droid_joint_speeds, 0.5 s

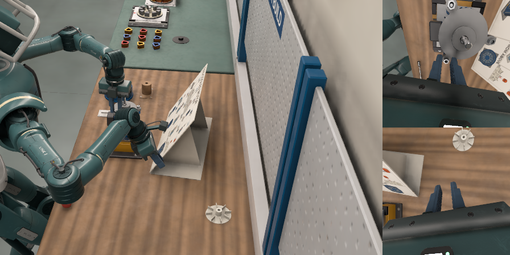R joints 90 88 -83 125 -110 79 56, 427 -403 184, 47 -15 -87, -29 -96 0, 20. L joints 95 4 -84 86 -85 97 133, 417 -62 188, 0 0 -100, 77 -64 0, 18. Torso joints 335. Base. Camera -164 -1517 1211, 44 69 -57, 86 -50 6

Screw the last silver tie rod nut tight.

[0.00, 0.00, 0.00, 0.00, 0.00, 0.00, 0.00, 0.82, 0.00, 0.00, 0.00, 0.00, 0.00, 0.00, 0.01, 1.00, 0.000, 0.000, 0.000, 0.000]
